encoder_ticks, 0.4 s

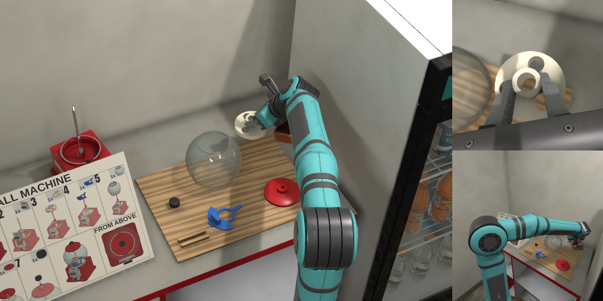R joints 20 -4 110 37 53 107, 693 -115 135, 55 32 -78, 57 -82 6, 34. Base. Camera -682 507 1569, 65 -25 -72, -35 -94 2
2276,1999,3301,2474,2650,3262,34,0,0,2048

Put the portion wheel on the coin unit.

2148,1987,3226,2399,2612,3452,24,0,0,2048
